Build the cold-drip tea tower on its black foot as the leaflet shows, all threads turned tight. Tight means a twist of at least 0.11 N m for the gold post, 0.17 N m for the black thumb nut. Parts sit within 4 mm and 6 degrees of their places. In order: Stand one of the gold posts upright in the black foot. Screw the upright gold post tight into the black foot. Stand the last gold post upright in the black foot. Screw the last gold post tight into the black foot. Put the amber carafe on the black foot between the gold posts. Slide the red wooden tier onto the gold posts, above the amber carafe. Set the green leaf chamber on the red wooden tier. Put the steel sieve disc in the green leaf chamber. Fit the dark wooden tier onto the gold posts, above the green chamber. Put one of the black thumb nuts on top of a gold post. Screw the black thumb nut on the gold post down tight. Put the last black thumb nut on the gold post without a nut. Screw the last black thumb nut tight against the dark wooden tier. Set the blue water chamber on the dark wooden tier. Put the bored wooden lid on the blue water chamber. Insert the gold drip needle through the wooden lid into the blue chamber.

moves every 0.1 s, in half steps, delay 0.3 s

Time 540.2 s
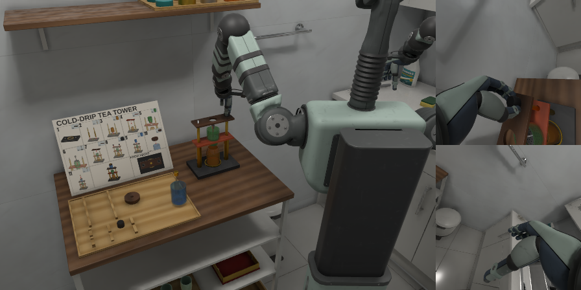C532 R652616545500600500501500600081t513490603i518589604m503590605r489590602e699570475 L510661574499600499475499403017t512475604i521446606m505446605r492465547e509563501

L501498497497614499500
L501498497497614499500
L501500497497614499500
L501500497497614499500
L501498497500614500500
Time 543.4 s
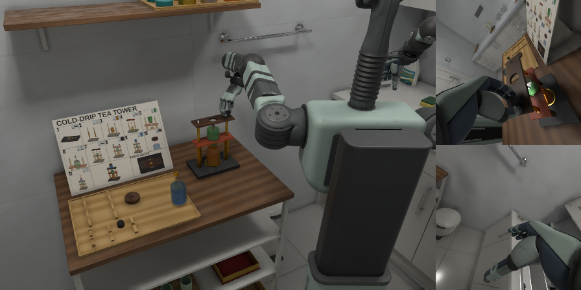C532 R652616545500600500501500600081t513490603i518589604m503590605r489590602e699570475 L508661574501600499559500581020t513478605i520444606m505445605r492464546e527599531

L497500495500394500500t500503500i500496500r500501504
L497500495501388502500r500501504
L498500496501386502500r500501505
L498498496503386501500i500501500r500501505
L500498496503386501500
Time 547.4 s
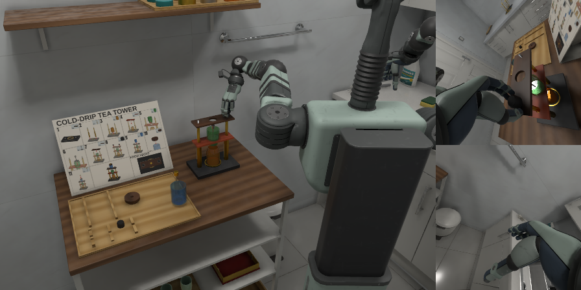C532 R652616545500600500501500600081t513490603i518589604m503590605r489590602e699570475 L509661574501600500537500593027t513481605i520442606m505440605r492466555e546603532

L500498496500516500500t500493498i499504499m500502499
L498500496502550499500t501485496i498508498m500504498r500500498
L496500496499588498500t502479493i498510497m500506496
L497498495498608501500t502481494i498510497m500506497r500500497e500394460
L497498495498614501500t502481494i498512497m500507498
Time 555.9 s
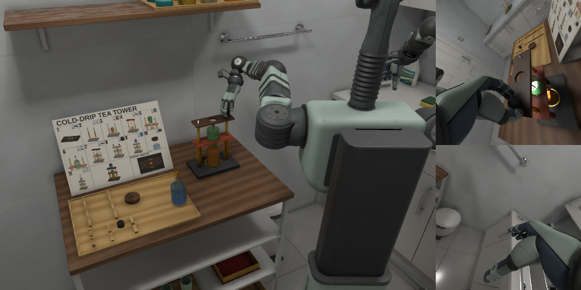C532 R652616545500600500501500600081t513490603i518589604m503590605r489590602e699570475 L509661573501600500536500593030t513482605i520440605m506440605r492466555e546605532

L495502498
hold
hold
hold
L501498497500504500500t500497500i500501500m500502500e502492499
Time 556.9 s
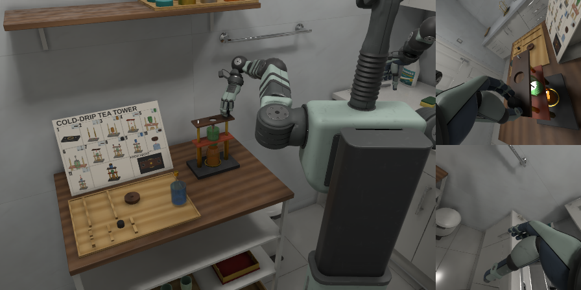C532 R652616545500600500501500600081t513490603i518589604m503590605r489590602e699570475 L509661574501600500540500591023t513479605i520443605m506443605r492466555e546602532

L498500496499550498500t500495499i499500500m499501500
L497500495499588498500t501487497i499503498m499503498r500500499
L497498495500608500500t502480494i499507498m499506497r500500497
L498498496500612500500t501480494i499509497m500507497e487394451
L498498496500614500500t500481494i498510497m500507497
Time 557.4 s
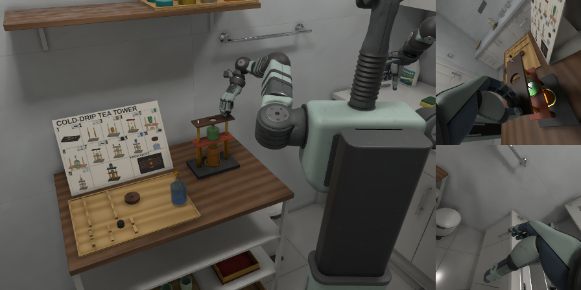C532 R652616545500600500501500600081t513490603i518589604m503590605r489590602e699569475 L509661573502600499571500571019t513477605i520445605m505447605r492466555e548592529

L498498496500612500500i498511497m500508497r500500498
L498498496500612500500r500500498
L498498496497612499500r500500498
L498498496497612499500
L498498496499614498500t499483494i498512496r500500498
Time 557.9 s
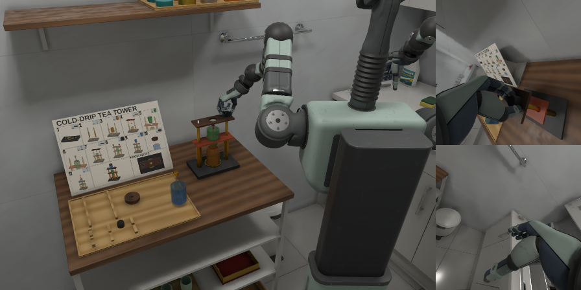C532 R652616545500600500501500600081t513490603i518589604m503590605r489590602e699570475 L509661573500600499597500477016t514475604i520445605m505447605r492466551e543568515

L498498496499614498500
L498498496497612499500
L498498496497612499500i499512496r500499499
L498498496497614499500
L498498496497614499500
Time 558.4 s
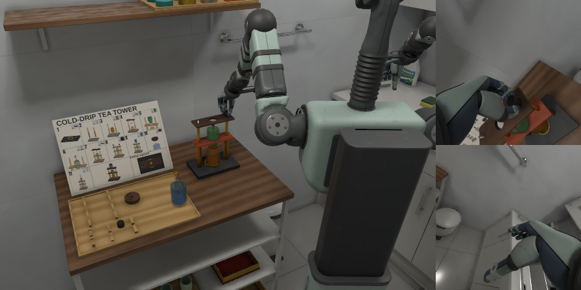C532 R652616545500600500501500600081t513490603i518589604m503590605r489590602e699570475 L510661573499600498532499405016t512474604i519445605m505446605r492466549e524559505

L498498496497614499500
L498498496497614499500r500499499e436558520
L501498497497614499500
L501498497499614498500
L503498496499616498500
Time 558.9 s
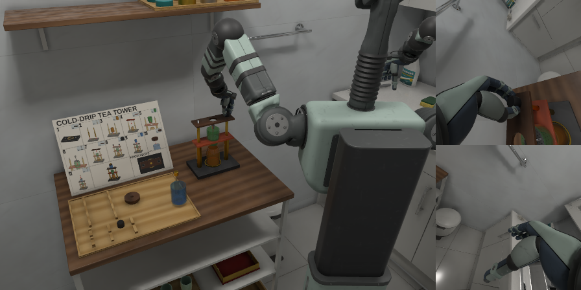C532 R652616545500600500501500600081t513490603i518589604m503590605r489590602e699570475 L510661574499600499435499424016t511475604i520446605m505447605r492465548e504569504

L502498495497614499500
L502498495498614501500t503481494i498509497r500499500
L500498496498616501500e508608552
L500498496498614501500
L499498494497612499500e553564548
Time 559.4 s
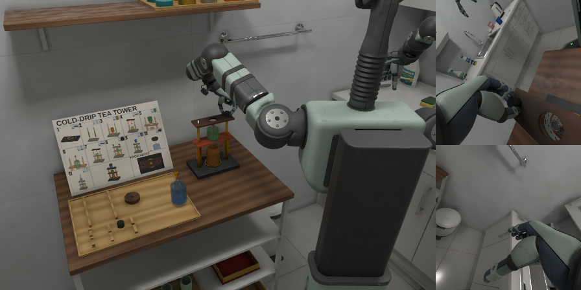C532 R651616545500600500501500600081t513490603i518589604m503590605r489590602e699570475 L509661574500600501401500515016t511476604i520447605m505448605r492464547e498592516

L499498494498612501500e568532542
L502498495498614501500e573506535
L502498495498614501500e572492529
L500498496499614498500e569480522
L500498496499616498500
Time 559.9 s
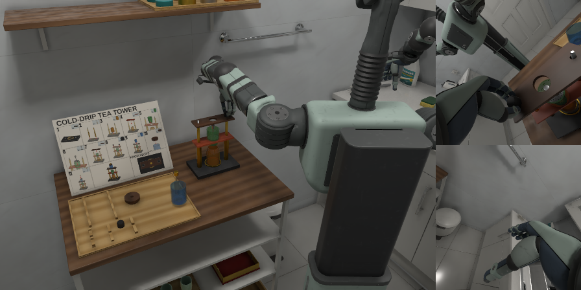C532 R652616545500600500501500600081t513490603i518589604m503590605r489590602e699570475 L508661574500600501461499592016t512475604i520446605m505447605r492464547e510604527

L500498496500606500500
L498498496500600500500e558488509
L500496496497572499500
L500496496497534499500e526498503
hold
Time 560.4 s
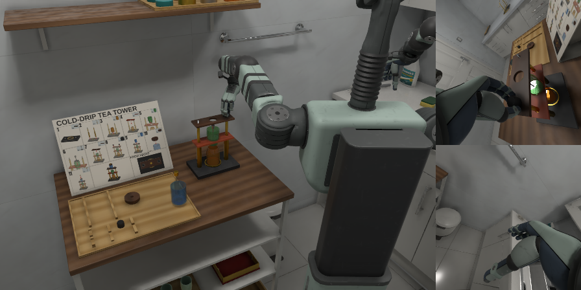C532 R652616545500600500501500600081t513490603i518589604m503590605r489590602e699570475 L508661574501600500546499589016t512476604i520446605m505447605r492464547e522600530

hold
hold
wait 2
L501494493
hold
L500496496
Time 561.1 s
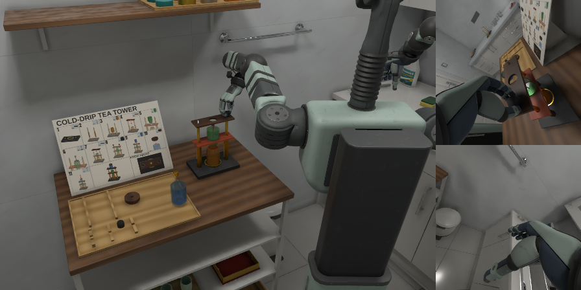C532 R652616545500600500501500600081t513490603i518589604m503590605r489590602e699570475 L508661574501600499566500575016t512475604i520446605m505447605r492464547e529599531

hold
Lt500481494m500507497
Lt500487496i499507498m500505498
L500496496500496500500t500496499i500502499m500501499
L500496496500492500500t500501500i500499500m500499500
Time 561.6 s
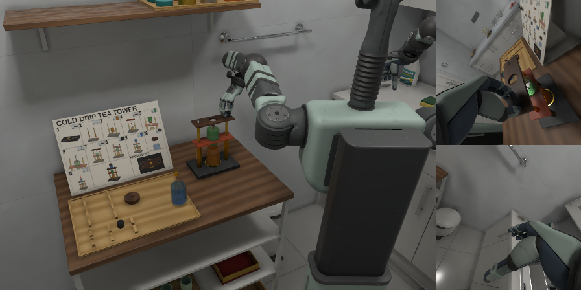C532 R652616545500600500501500600081t513490603i518589604m503590605r489590602e699570475 L508661574501600499566500575016t513475604i520446605m505448605r492464547e529599531

L500496496500490500500
L500496496503492501500i500499500
L500498496503492501500t500501500i500499500m500499500
L500498496500482500500t500503500i500497500m500497500
L500500496500448500500t501505500i500495500m500494500r500501503
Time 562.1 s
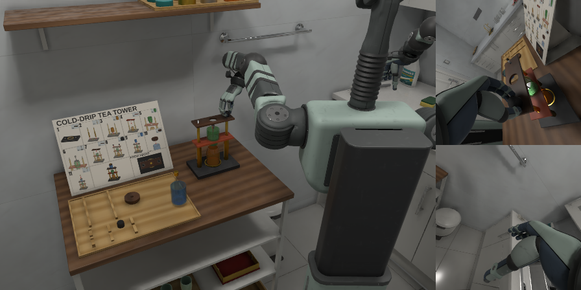C532 R652616545500600500501500600081t513490603i518589604m503590605r489590602e699570475 L508660574501600499562500579020t512478605i520444605m505446605r492464547e529598531

L498500496503416501500t500503500r500502505
L498500496503396501500i500498500m500497500r500502506
L498498496503388501500
L498500496500384500500i500501500r500501503
L498498496501384502500r500500502
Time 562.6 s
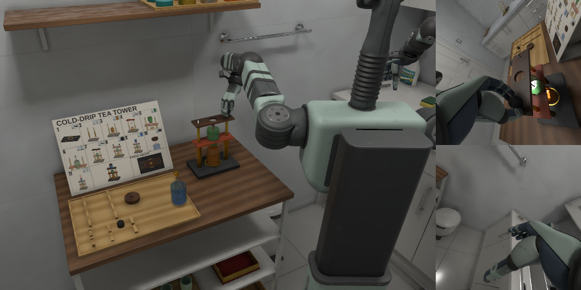C532 R652616545500600500501500600081t513490603i518589604m503590605r489590602e699570475 L509660574501600500523499597029t513482605i520439605m505440605r492465551e521598529

L500498496503386501500
L500498496503386501500r500500501
L500498496503388501500
L498498496501388502500
L499498498501386502500
